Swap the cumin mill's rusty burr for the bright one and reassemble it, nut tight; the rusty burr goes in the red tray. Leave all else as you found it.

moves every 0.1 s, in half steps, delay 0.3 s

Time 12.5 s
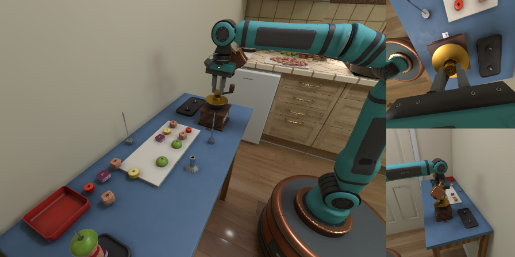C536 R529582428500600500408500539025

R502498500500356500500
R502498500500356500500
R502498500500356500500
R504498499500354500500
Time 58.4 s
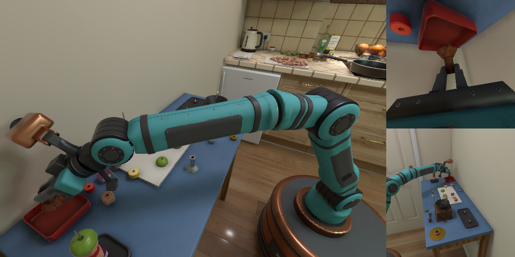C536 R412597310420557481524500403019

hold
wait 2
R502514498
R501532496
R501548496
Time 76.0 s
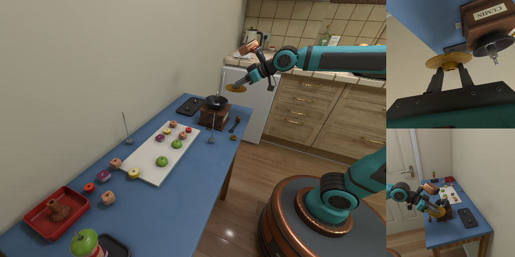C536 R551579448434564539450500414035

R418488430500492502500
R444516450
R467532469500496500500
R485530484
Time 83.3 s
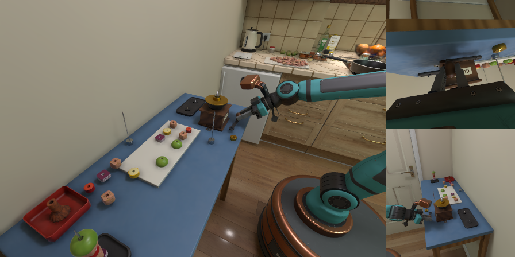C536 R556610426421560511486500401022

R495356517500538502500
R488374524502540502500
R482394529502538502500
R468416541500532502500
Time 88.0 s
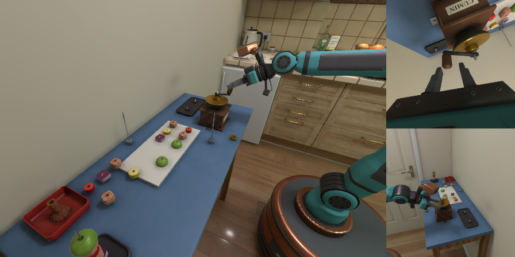C536 R544577441421554527460487409040

R503494427537442452500
R504528418537434450500
R504552418537426448500
R506568420534418446500
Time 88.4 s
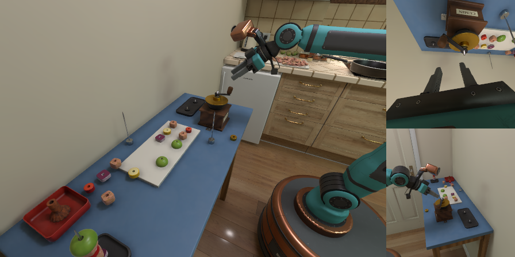C536 R544564434432570521489518402043

R507576424532414445503
R507580424526410445500
R507582426522408448500
R507586424516406449500
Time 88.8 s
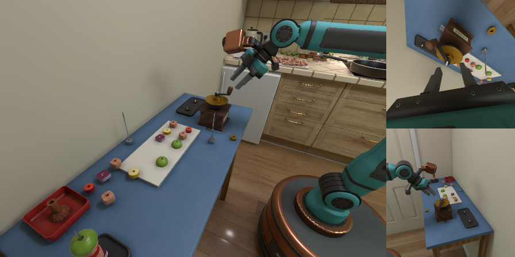C536 R544570421448584514535535413043

R508590422513404451500
R508600422507404452500
R507606426503410455500
R507598442498426464500
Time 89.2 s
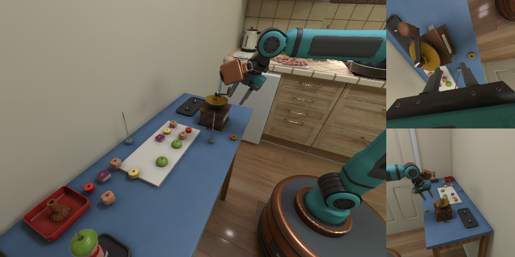C536 R545582411468594507576531443046

R506584461498446474500
R505554479496470486500
hold
R504508497498496498500
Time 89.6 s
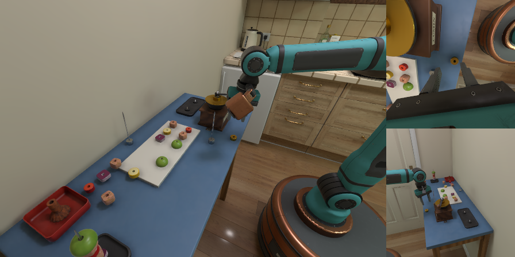C536 R546600397494600502600506497046

hold
R502498500
hold
R502510500
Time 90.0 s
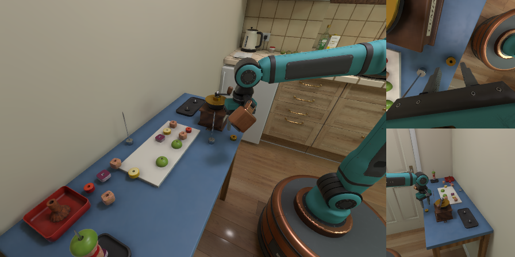C536 R546607395500600500599500511046

R502534500
R502556500
R502564500
R502556500
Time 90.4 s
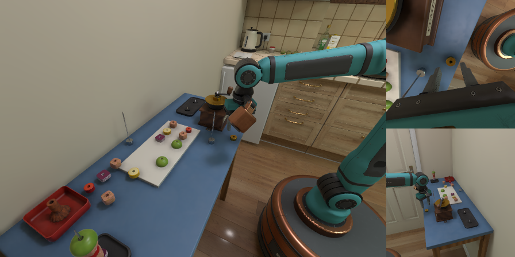C536 R547608395500600500599500511046

R502536500
R502520500
hold
hold
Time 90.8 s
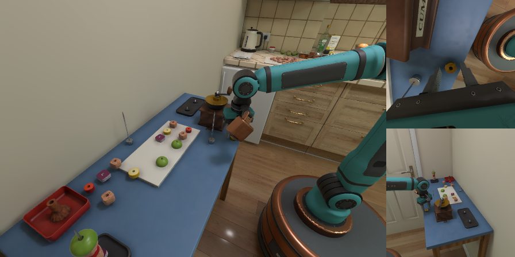C536 R547618395500600500599500511046

hold
R502498500500500500460
R502498500500500500460
R502498500500500500460
R502498500500500500490
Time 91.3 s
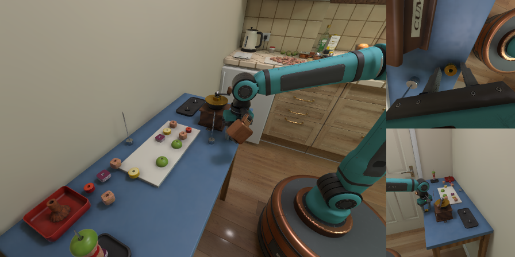C536 R547619395500600500599500511046

R502498500500500500490
R502498500500500500490
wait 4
R502486500
R500470502500498500500
R497434509500488500500
R493402517500474500500
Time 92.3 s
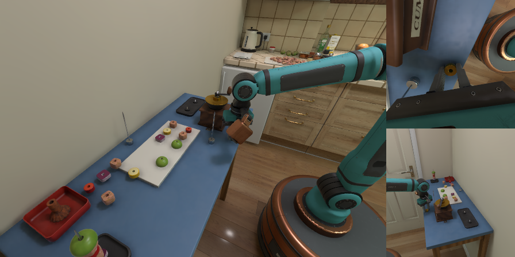C536 R547620395500600500599500511027

R481374537500456500500
R470360557500440500500
R460358579500426500500
R453362592502420500500
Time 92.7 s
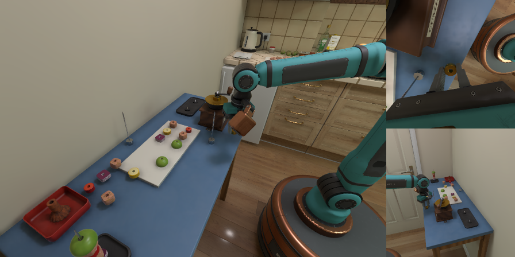C536 R546609396500600499598500519027

R447370603502420500500
R446384607502424500500
R450412599502438500500
R458446585502454500500
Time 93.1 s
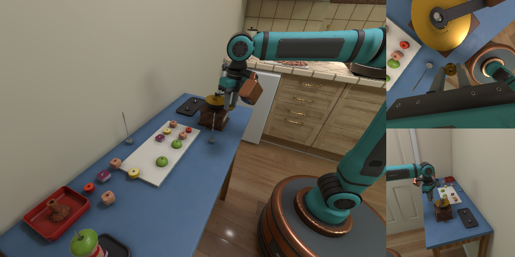C536 R539586409500600499583501556027

R471486559502470500500
R481516537500480500500
R493522517
R499514508500494500500
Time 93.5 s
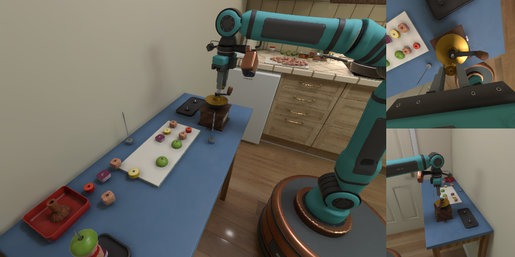C536 R531573424500600500559500581027

R500504502
hold
hold
hold
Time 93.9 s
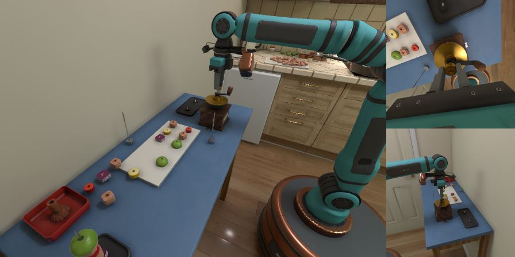C536 R529576428500600499554500584027

R502504500
R502510500
R502516500
R502520500
R502520500
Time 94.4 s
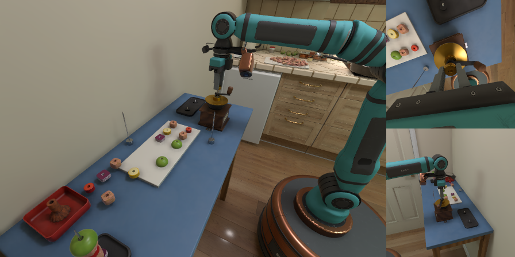C536 R529576428500600500553500585027

R502520500
R502514498
hold
hold
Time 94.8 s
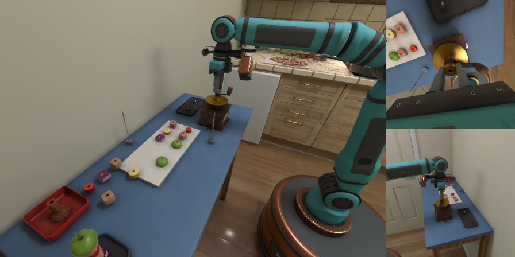C536 R529580428500600500553500585027

hold
R502504500500546500500
R502504500500594500500
R502504500500632500500
R500504500500644500500
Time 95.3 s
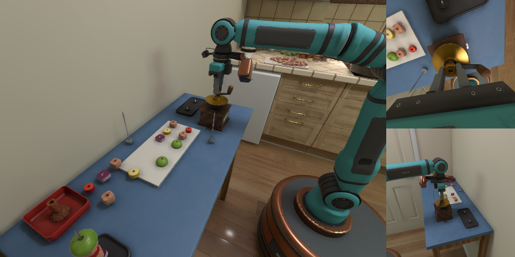C536 R529581428500600500553500585027

R500504500502646500500
R500504500502648500500
R500504498502648500500
R500504498502648500500
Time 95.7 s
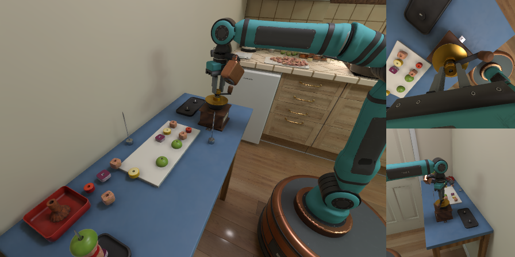C536 R529581428500600499592500540027

R500504498502648500500
R500504498500648500500
R500504500500648502500
R500504500502648502500
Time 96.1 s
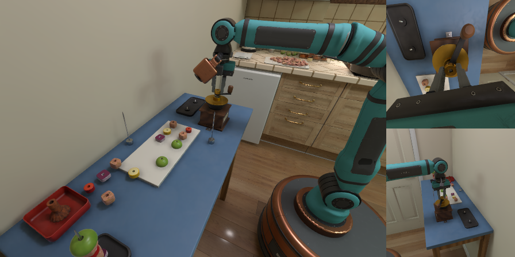C536 R529581428500600500591499459027

R500502500502648500500
R500502500502650500500
R500502500502650500500
R500502500502648500500
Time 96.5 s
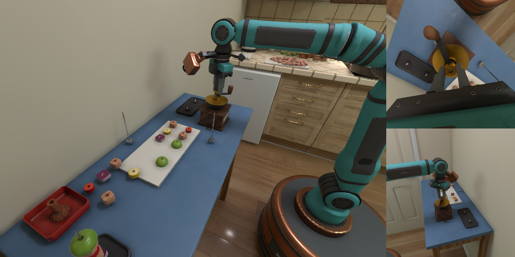C536 R529581428500600499532499405027

R500502500502648500500
R500502500502648500500
R500502500502648500500
R500502500502648500500
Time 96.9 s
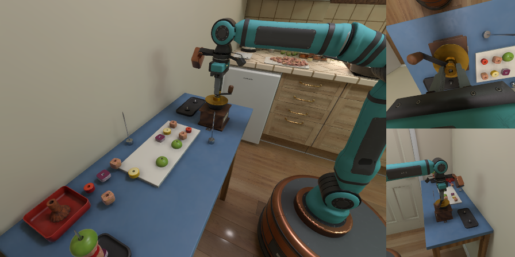C536 R529581428500600499460499408027

R500502500502648498500
R500502500502648498500
R500502500500648498500
R500500500500650500500
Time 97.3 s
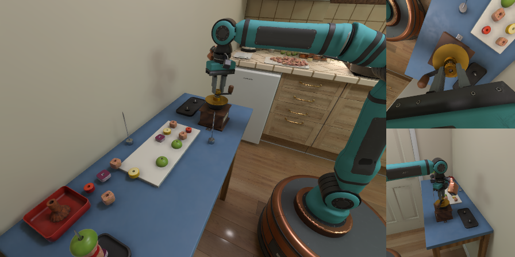C536 R529581428499600499402499478027

R500500500500650500500
R500500500500648500500
R500500500500648500500
R500500500500640500500
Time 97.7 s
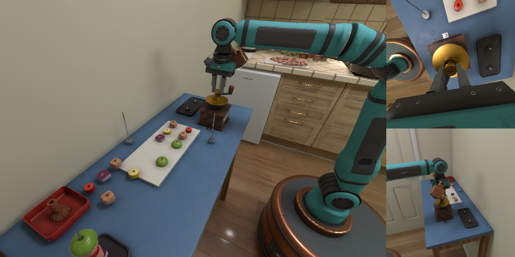C536 R529581428500600500418500558027

R502500500500602500500
R502500500500558500500
hold
hold
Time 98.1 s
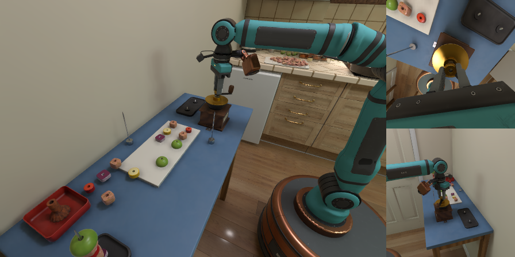C536 R529581428500600500487500599027

hold
hold
R502500500500500500510
hold
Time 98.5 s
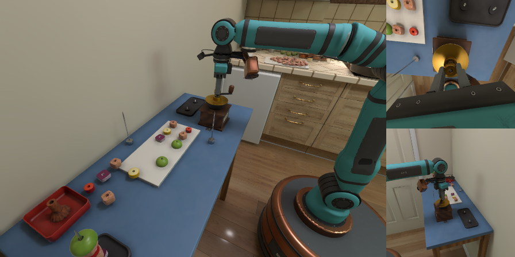C536 R529581428500600500512500599027

hold
hold
R502496500500476500500
R502498500500432500500
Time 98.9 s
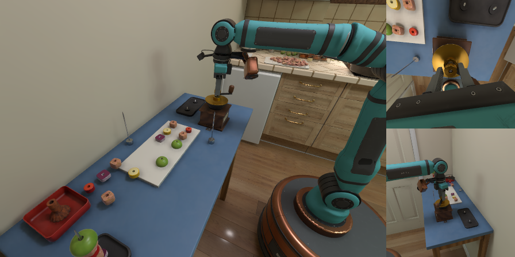C536 R529582428500600500512500599037

R502498500500390500500
R502498500500364500500
R502496498500356500500
R502496498500354500500
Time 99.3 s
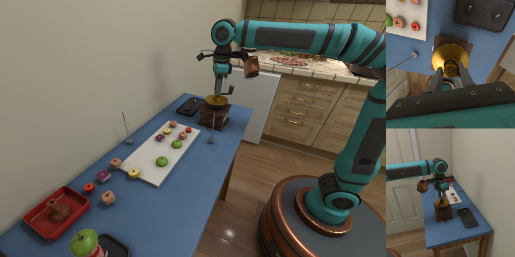C536 R529581428500600500500500600037

R502498498500354500500
R502498500500354500500
R502498500500354500500
R502498500500354502500
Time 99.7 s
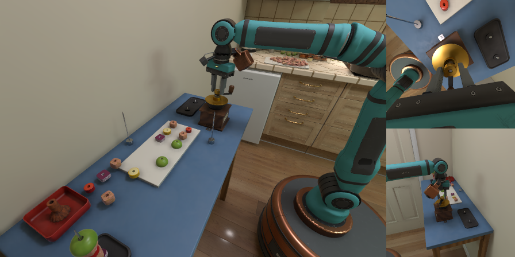C536 R529581428500600500423500563037

R502498500500354502500
R502496500500354502500
R502496500500354500500
R502496500500354500500
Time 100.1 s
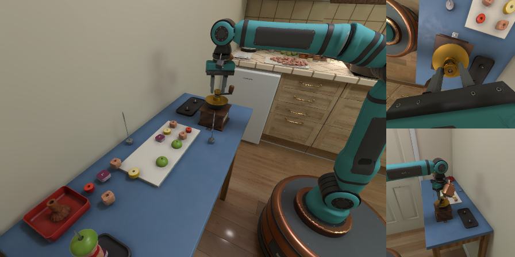C536 R529581428500600500401500486037

R502498500500354500500
R502498500500354502500
R502498500498354502500
R502498500498354500500
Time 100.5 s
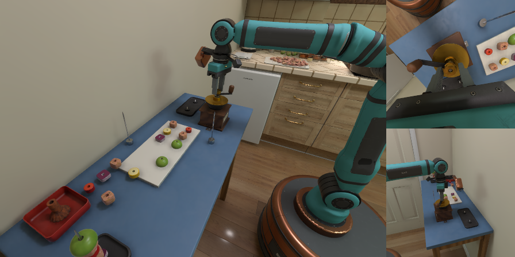C536 R529581428501600500444500417037

R502498500498354500500
R502498498500354500500
R502496498500354500500
R502496500500354500500
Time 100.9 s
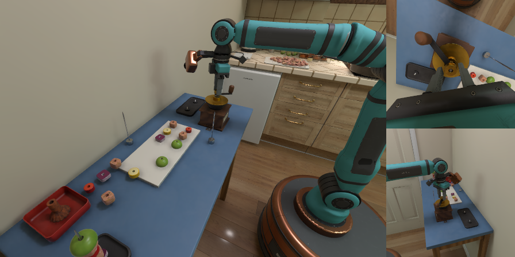C536 R529581428500600500523500403037

R502496500498356500500
R502498500498356500500
R502498500498354500500
R502498500500354500500
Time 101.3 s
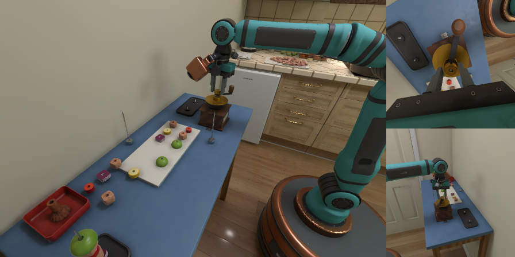C536 R529581428500600500588500452037

R502498500500378500463
R502498500500424500500
hold
R502498498500490498500
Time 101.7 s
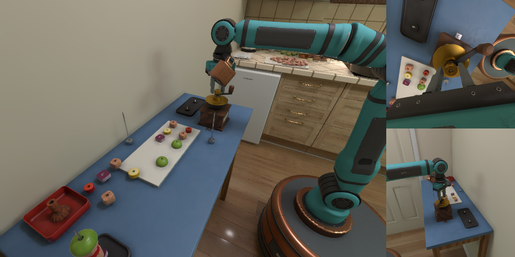C536 R529581428500600500595501531037

R502498498500522500500
R502498498500568500500
R502498498500610500500
R502498498500636500500
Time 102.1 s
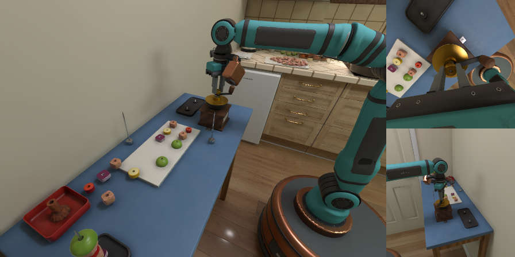C536 R529581428500600500585500552026

R500498498500644500500
R500498498500646500500
R500498498502646500500
R500498498502648500500
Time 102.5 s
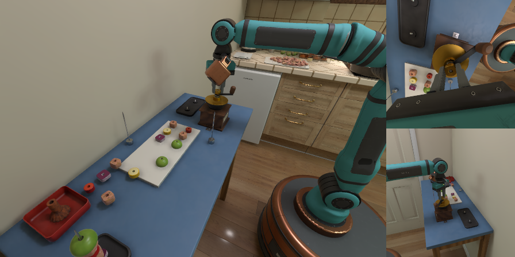C536 R529581428500600500600500507025

R500498498500648500500
R500498498500648500500
R500498498500648500500
R498498498500648500500
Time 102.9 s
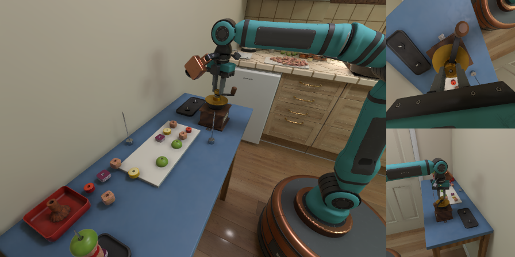C536 R529581428500600500565500424025

R498498500502646500500
R498498500502646500500
R498498500502646500500
R498498500502648500500
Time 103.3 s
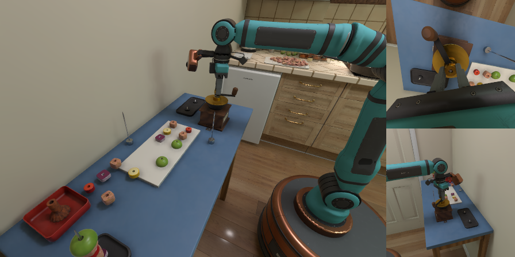C536 R529581428500600500488500401025

R498498500502648500500
R500498500502648500500
R500498500502648500500
R500498502502648500500
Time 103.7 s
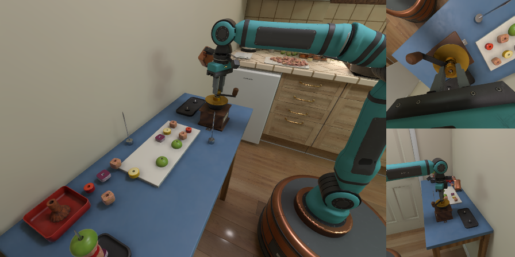C536 R529581428500600499419500442025

R500498502500648500500
R500498502500646500500
R500498502500646498500
R500498502500646498500
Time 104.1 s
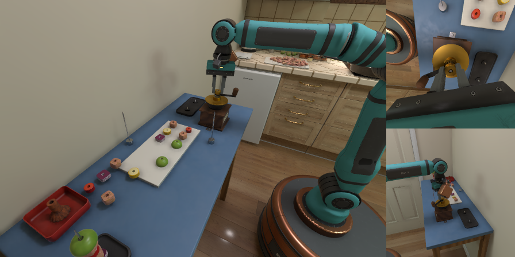C536 R529581427500600500402500521025

R500498500500648498500
R502498500500648498500
R502498500500624500500
R502498500500578500500
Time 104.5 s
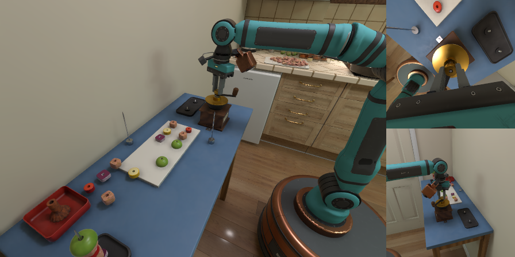C536 R529581428500600500449500586025

R502498500500536500500
hold
hold
hold
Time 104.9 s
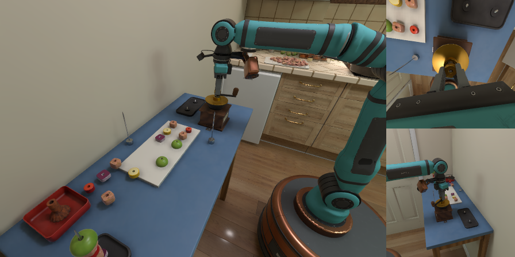C536 R529582428500600500510500600025

R502498500500500500512
hold
hold
hold
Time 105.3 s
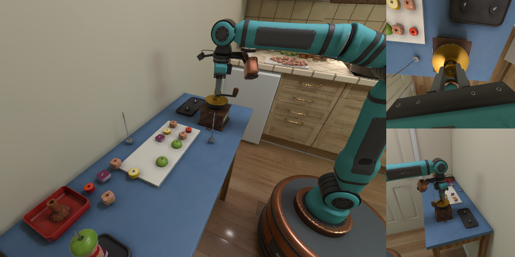C536 R529582428500600500512500599027

R502496500500492500500
R502496500500454500500
R502498500500410500500
R502498500500376500500
R502498500500360500500
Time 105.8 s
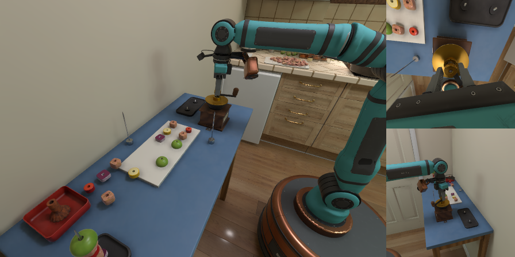C536 R529581428500600500510500600037

R502498498500356500500
R502498498500354500500
R502498498500354500500
R502498500500354500500
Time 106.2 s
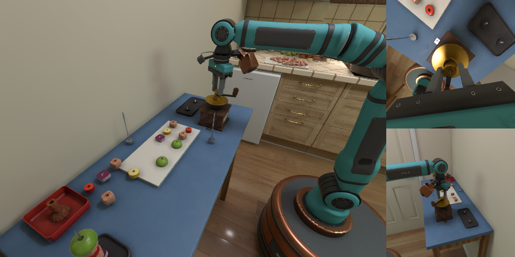C536 R529582428500600500446500584037

R502496500500354502500
R502496500500354502500
R502496500500354502500
R502498500500354502500
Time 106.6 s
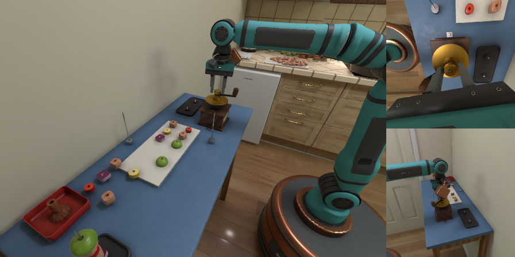C536 R529582428501600500401501517037

R502498500500354500500
R502498500500354500500
R502498500500354500500
R502498500500354502500
